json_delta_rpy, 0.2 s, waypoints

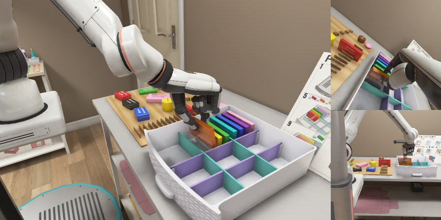R 526 -419 104, 21 -5 -98, 98 0 21, 0, tips 22 51 176, 23 81 179, 9 65 89, -15 61 80, -31 60 72. Base. Camera 214 -832 406, 40 80 -45, 88 -47 -5

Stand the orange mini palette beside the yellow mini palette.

{"arm": {"position": {"x": -0.3, "y": -0.1, "z": -8.8}, "rotation": {"roll": 0.3, "pitch": 0.9, "yaw": -0.1}, "thumb": {"thumb_x": 1.4, "thumb_y": 13.7, "thumb_z": -3.9}, "index": {"index_x": 1.9, "index_y": -12.5, "index_z": -4.0}, "middle": {"middle_x": -0.1, "middle_y": -0.1, "middle_z": -0.3}, "ring": {"ring_x": 0.1, "ring_y": 0.1, "ring_z": -0.1}, "little": {"little_x": 0.6, "little_y": -0.1, "little_z": 0.0}}, "base": {"forward": -0.1, "left": -0.3, "turn_left": 0.0}}
